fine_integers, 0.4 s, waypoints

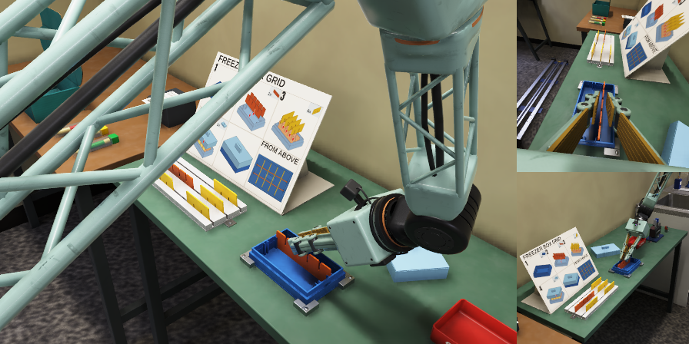R 815 236 70, -1 75 -66, 100 1 0, 18. Base. Camera 295 -253 688, 54 65 -54, 77 -64 0
81481,23587,7038,-17074,-17175,-7775,1797,0,0,0

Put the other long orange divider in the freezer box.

81018,29240,10616,-17031,-17162,-7776,1800,-4,-2,3
